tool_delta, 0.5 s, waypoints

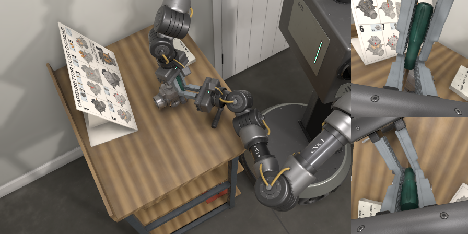R -105 995 690, 16 98 -7, -57 3 -82, 20. L -98 1020 687, -89 19 41, 41 -1 91, 17. Base. Camera 1989, -10 86 49, 99 12 0

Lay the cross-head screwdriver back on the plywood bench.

R500500497500500500518 L500500500500500500484 B500500500
